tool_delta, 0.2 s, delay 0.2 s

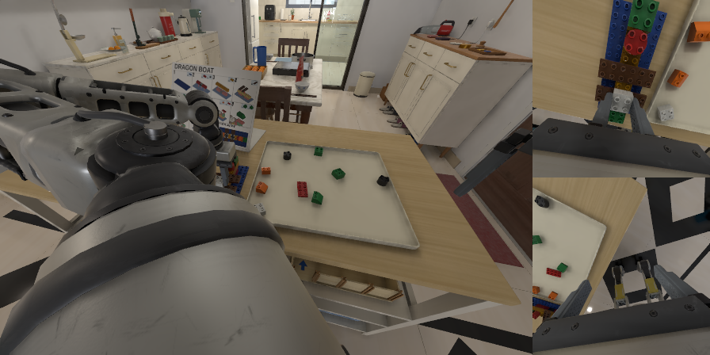R 307 182 113, 0 100 0, 47 0 -88, 110. L -137 365 362, -1 100 -1, 99 0 -17, 31. Base. Head 62 44. Camera 445, 0 70 71, 100 0 0

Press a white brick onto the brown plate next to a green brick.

R500500500 L497501502500500500469 B500500500 E499500
